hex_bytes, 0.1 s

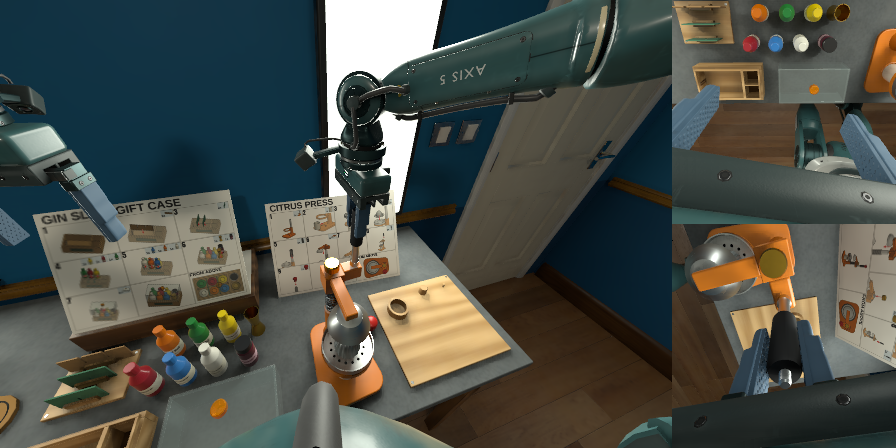R 38 253 330, 0 100 1, -33 -1 94, 25. L -338 175 215, 0 100 1, 100 0 6, 110. Base. Camera 617, 0 60 80, 100 0 0

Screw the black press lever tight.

800800800800800800A91800800800800800800000800800800
